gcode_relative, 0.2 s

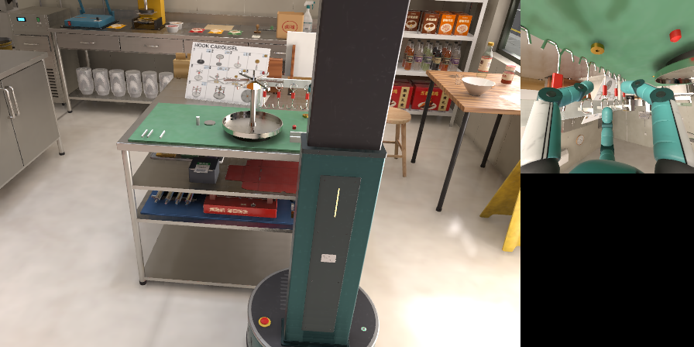R 629 29 936, 46 64 -62, -53 75 39, 48, tips 0 -33 152, 28 16 152, -28 16 152. Base. Camera -1226 191 1558, 87 3 -49, 6 -100 4

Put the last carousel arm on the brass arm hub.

G91 G1 X-0.2 Y0.2 Z-22.4
